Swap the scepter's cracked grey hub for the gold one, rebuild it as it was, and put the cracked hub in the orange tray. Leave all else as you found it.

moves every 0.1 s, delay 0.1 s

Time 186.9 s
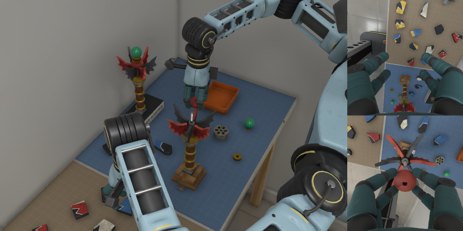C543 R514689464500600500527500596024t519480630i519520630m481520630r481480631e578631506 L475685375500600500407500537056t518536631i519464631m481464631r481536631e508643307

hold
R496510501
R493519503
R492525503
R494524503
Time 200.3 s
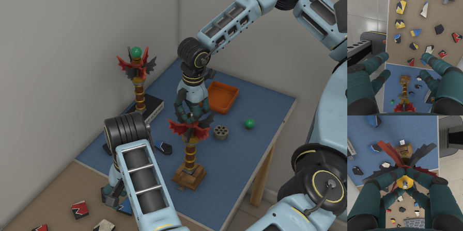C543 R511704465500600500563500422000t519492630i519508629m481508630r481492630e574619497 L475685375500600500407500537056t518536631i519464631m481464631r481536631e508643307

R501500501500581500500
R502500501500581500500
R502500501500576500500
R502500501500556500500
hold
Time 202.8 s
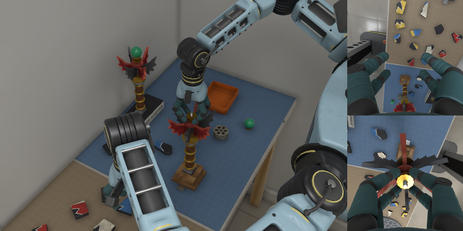C543 R510704465500600500598500479014t519485630i519515630m481515630r481485630e574625501 L475685375500600500407500537056t518536631i519464631m481464631r481536631e508643307

R502500500500420500500
R501499501500420500500
R502499501500421500500
R502499501499421500500
R502500500499421500500
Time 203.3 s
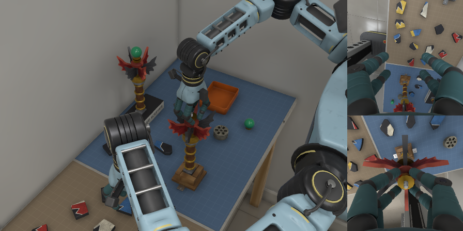C543 R511704465501600501556499583014t519485630i519515630m481515630r481485630e574630503 L475685375500600500407500537056t518536631i519464631m481464631r481536631e508643307

R501500500499420500500i500501500m500501500r500499500e500509503
R501500500500420501500t500499501m500501501r500499501
R501499500500421501500i500502501
R502499500500421501500r500499501
R502499500500421500500
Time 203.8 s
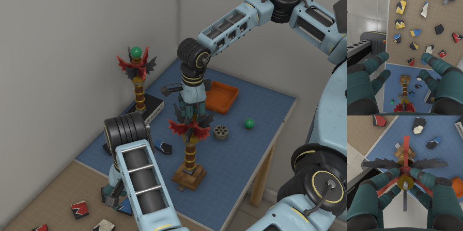C543 R510704465500600500463500593016t519484631i519516631m481516631r481484631e574633504 L475685375500600500407500537056t518536631i519464631m481464631r481536631e508643307

R502500501500420500500e499508502
R501500501500420500500
R501500501500420500500
R502500500500425500500
R502499500500445500500
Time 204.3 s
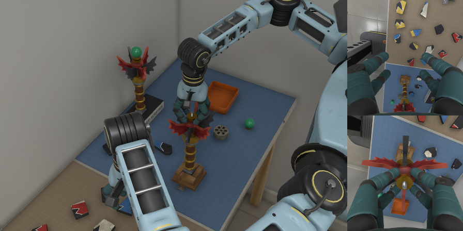C543 R510704465500600500401500512017t519484631i519517631m481516631r481484631e575636506 L475685375500600500407500537056t518536631i519464631m481464631r481536631e508643307

R502500500500468500500
R501500501500486500500
hold
hold
R502499500
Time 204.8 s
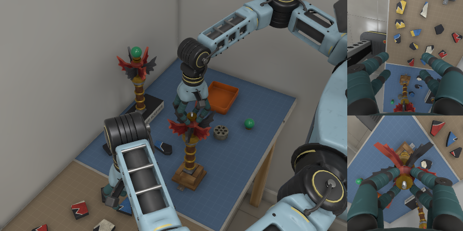C543 R510704465500600500404500474017t519484631i519517631m481516631r481484631e575638506 L475685375500600500407500537056t518536631i519464631m481464631r481536631e508643307

R502499500t500506500i500494500m500495500r500506500
R502499500500501500500
R502499500500502500500t500506500i500494500m500494500r500506500
R501499500500503500500t500506500i500494500m500494500r500506500
R501500501500503500500t500501500i500494500m500499500r500506500
R501500501500503500500i500493499r500507499
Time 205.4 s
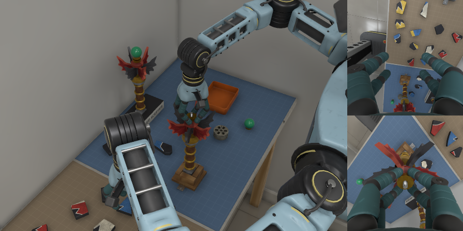C543 R511704465500600500403500476005t519490632i519511632m481511632r481489632e575638506 L475685375500600500407500537056t518536631i519464631m481464631r481536631e508643307

R502500501500504500500t500504498i500495498m500494498r500505498
R502500500500505500500t500509497i500492496m500489496r500509496
R502500500500510500500t500511495i500487493m500485493r500513493
R501500500500529500500t500510496i500486493m500485493r500514493e499496498
R501499500500550501500r500514493
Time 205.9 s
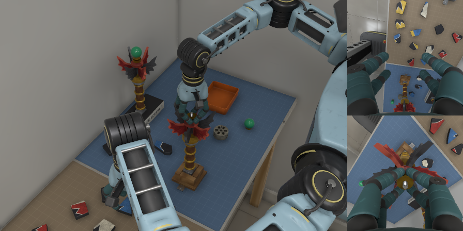C543 R511704465500600500402500481000t519493631i519508631m481509631r481492632e575638506 L475685375500600500407500537056t518536631i519464631m481464631r481536631e508643307

R501499500500567501500
R502499500500575501500e499492497
R502499500500578500500
R502499500500579500500
R502499500500579500500
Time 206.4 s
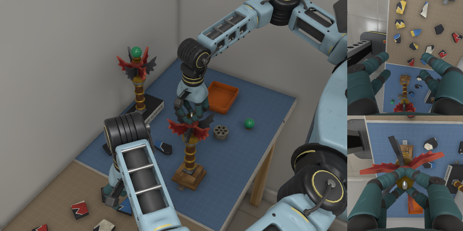C543 R511704465500600500419500559000t520495630i519507630m481508630r481493631e574635505 L475685375500600500407500537056t518536631i519464631m481464631r481536631e508643307

R502499500500579500500e499491496
R501499501500579500500
R501499501500579500500
R501499501500579501500
R502499500500579501500e499489495
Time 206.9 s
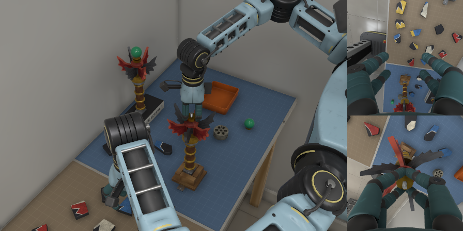C543 R511704465501600500513500599000t520495630i519506630m481508630r481493631e574632504 L475685375500600500407500537056t518536631i519464631m481464631r481536631e508643307

R502499500500579500500
R502499500500579500500
R502499500500579500500
R501499500501579500500
R502499501500579500500e498487492
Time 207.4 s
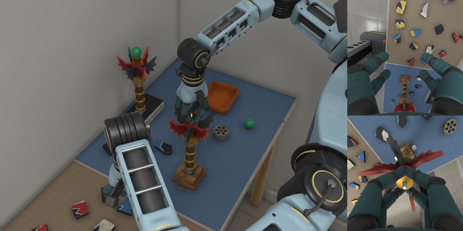C543 R511704465500600500593500537000t520495630i519506630m481507630r481493631e574628502 L475685375500600500407500537056t518536631i519464631m481464631r481536631e508643307

R502499501500580500500
R502499501500580500500
R501499500500579500500
R501499500500579500500
R501499500500579500500
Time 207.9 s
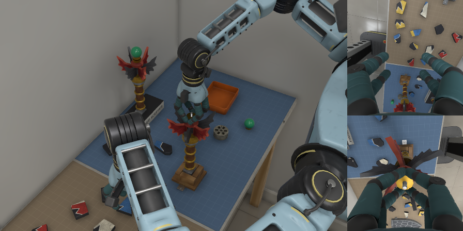C543 R511705465500600500576500436000t520495630i519506630m481507630r481493631e574623500 L475685375500600500407500537056t518536631i519464631m481464631r481536631e508643307

R502499501500579500500e498485487
R502499500500579500500
R502499501500579500500
R502499500500575500500
R501499501500556500500
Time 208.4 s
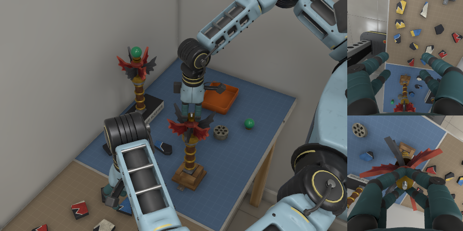C543 R511705465500600500470500405000t520495630i519506630m481507630r481493631e573616494 L475685375500600500407500537056t518536631i519464631m481464631r481536631e508643307

hold
hold
hold
hold
R502499500
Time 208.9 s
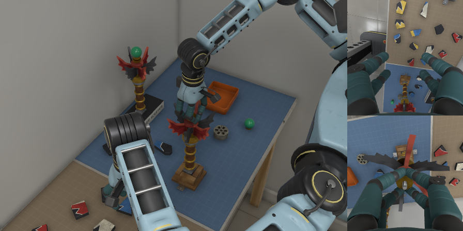C543 R510705465500600500437500423000t520495630i519506630m481507630r481493631e573614492 L475685375500600500407500537056t518536631i519464631m481464631r481536631e508643307

Rm500488495
Rt499502499i500494497m500493497r500507496
R502499500500498500500t499494501i500503500m500502500r500498499
R502499500500496500500t499489501i500509500m500508500r500492500
R502499500500490500500t499489501i500510501m500509501r500492500
R502499500500470500500t499490501i500510501m500509500r500492500
R501499501500449500500t499493501i500505501m500504501r500495500
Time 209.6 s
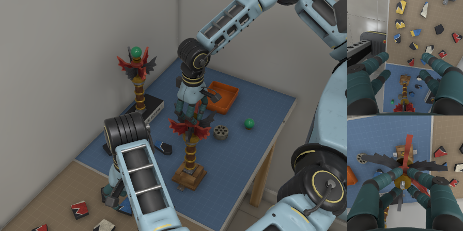C543 R511704465500600500440500420010t519487631i519513631m481513631r481486631e573614492 L475685375500600500407500537056t518536631i519464631m481464631r481536631e508643307

R501500501499432500500t499494500i500501500m500501500
R501500501499425500500t498496500
R502500501499422500500t499498500i500498499m500498499r500502499
R502500501500421501500t499504500i500493498m500493498r500508498e500514510
R502500500500420501500t500508498i500489496m500489496r500514496
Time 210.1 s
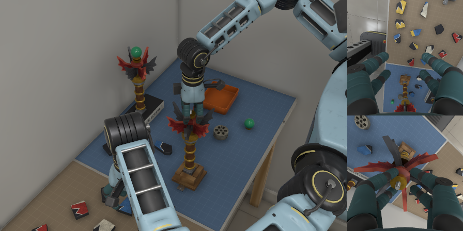C543 R511704465501600499518499402019t519481631i519517631m481517631r481479632e574620497 L475685375500600500407500537056t518536631i519464631m481464631r481536631e508643307

R501500500500420501500t500508498i500488496m500488496r500515495
R501499500500420500500t500505498i500493497m500492497
R501498500500420500500t499501500i500498500m500497500r500506498
R502498501500420500500t499499501i500501501m500500501r500504499
R502498500500420501500t499498502i500502502m500501501r500502500e500510505
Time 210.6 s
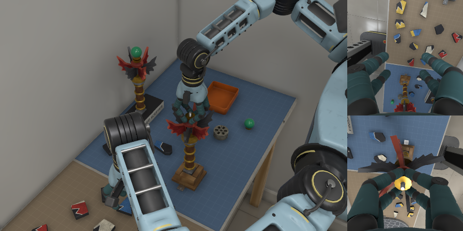C543 R510705465501600500595499470000t519491628i519506628m481507628r481487629e574625501 L475685375500600500407500537056t518536631i519464631m481464631r481536631e508643307

R502499500500420501500i500502502m500501501
R502499500500421501500i500502501m500501501r500502500
R502500500500421500500
R501499500500420500500i500501501m500501501
R501500501500420500500e499510503
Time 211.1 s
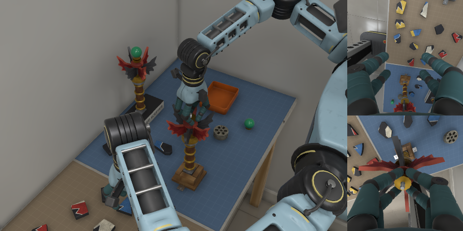C543 R511704465500600500564500577003t519490630i519509630m481509630r481485631e574631503 L475685375500600500407500537056t518536631i519464631m481464631r481536631e508643307

R501499501500420500500i500501501r500502500
R502499501500420500500t500494501i500505500m500505500r500500499
R502499500500420500500i500505500
R502500500499420500500
R502500500500420500500r500499500e500507502
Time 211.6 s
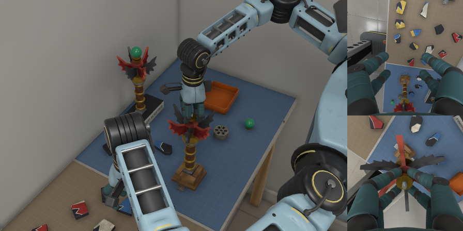C543 R511704465500600501462500592012t519485631i519513630m481513630r481485630e574634505 L475685375500600500407500537056t518536631i519464631m481464631r481536631e508643307

R501500500500420500500t500499500i500503501m500503501r500498501
R501500500500420500500
R502500500500420500500
R502499501500424500500i500501500m500501500
R502499501500444500500
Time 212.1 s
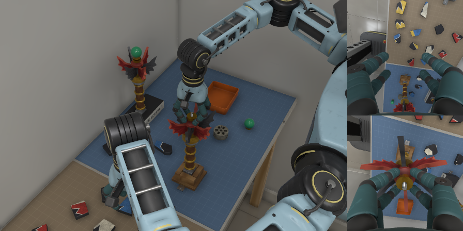C543 R510704465500600500402500520016t519484631i519516631m481516631r481484631e574637506 L475685375500600500407500537056t518536631i519464631m481464631r481536631e508643307

hold
hold
hold
hold
hold
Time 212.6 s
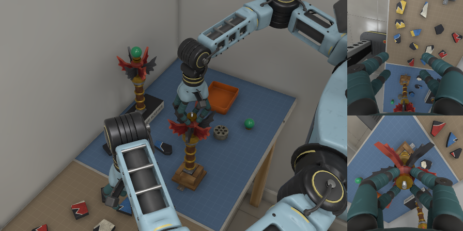C543 R511704465500600500404500472017t519484631i519517631m481517631r481484631e575638506 L475685375500600500407500537056t518536631i519464631m481464631r481536631e508643307

R502500500500501500500t500504500i500495500m500495500r500505500
R502500500500502500500e500496499
R501500500500503500500t500504500i500495500m500495500r500505500
R501499501500503500500t500504500i500495500m500495500r500505500
R501499500500503500500t500504500i500495500m500495500r500501500
R502499500499503500500t500501500i500498499m500498499r500502499
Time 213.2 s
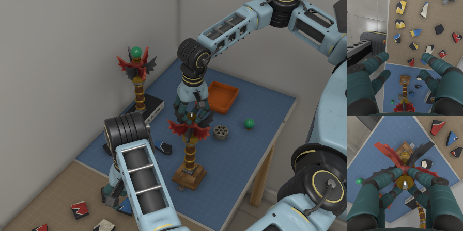C543 R511704465500600500403500475007t519488631i519512632m481512631r481488632e574637506 L475685375500600500407500537056t518536631i519464631m481464631r481536631e508643307

R502500500499505500500t500503498i500494497m500494497r500507497
R502500501500511500500t500506497i500489495m500489495r500512495
R501500501500530500500t499507496i500487494m500487494r500514494
R501499500500550500500m500489495
R501499500500566500500t499506498r500512495
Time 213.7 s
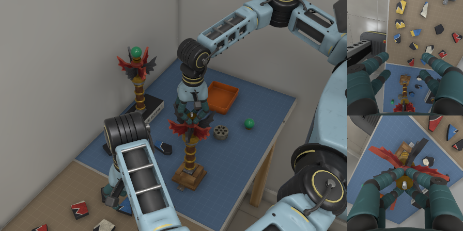C543 R511705465500600500400500501000t519491629i519508630m481507630r481491630e574637506 L475685375500600500407500537056t518536631i519464631m481464631r481536631e508643307

R502499500500574500500m500491496e499493497
R502499500500578501500t500506498
R502499500501579501500
R502499500500579500500
R502499500500579500500
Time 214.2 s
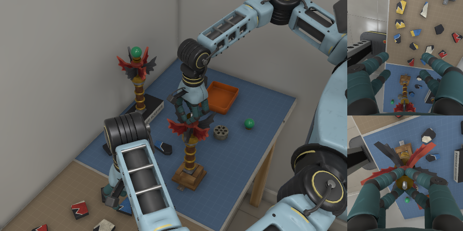C543 R511705465500600500441500580000t519492630i519508630m481507630r481492630e574635505 L475685375500600500407500537056t518536631i519464631m481464631r481536631e508643307

R501499501500580500500e499491496
R501499501500580500500
R501499500500580500500
R502499500500579500500
R502499500500579500500e499489495
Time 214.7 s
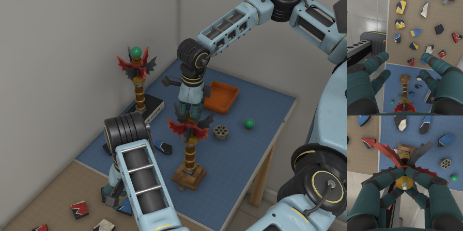C543 R511705465500600500552500585000t519492630i519508630m481507630r481492630e574631504 L475685375500600500407500537056t518536631i519464631m481464631r481536631e508643307

R502499501501579500500
R501499501501579500500
R502499500500579500500
R501499500500579500500
R502499500500580500500e498488492
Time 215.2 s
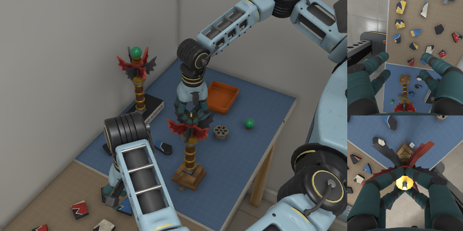C543 R511705465500600500600500506000t519492630i519508630m481507630r481492630e574627502 L475685375500600500407500537056t518536631i519464631m481464631r481536631e508643307

R501499501500580500500
R502499500500580500500
R502499500500579500500
R502499501500579500500
R501499501500579500500e498485487
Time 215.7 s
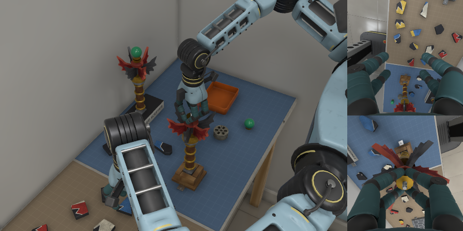C543 R511705465500600500553500415000t519492630i519508630m481507630r481492630e574623499 L475685375500600500407500537056t518536631i519464631m481464631r481536631e508643307

R502499501500579500500
R501499500500579500500
R502499500500576500500
R501499501500556500500
R502499501500533500500
